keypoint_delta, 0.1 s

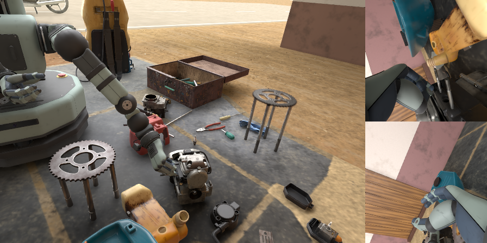R -346 224 528, 96 -29 0, 11 37 -92, 34, tips 13 16 105, 19 63 105, 6 62 105, -9 34 55. L 10 499 528, 80 60 -3, 2 1 100, 0, tips 18 -37 68, 14 -43 105, 5 -37 62, -8 -34 56. Camera 646, 3 51 86, 100 -6 0

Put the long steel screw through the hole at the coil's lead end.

R501500500500501497499498505t500499500i500500500m500500500r500500499 L503503503501500503501500503t500500500i500500500m500500500r500500500
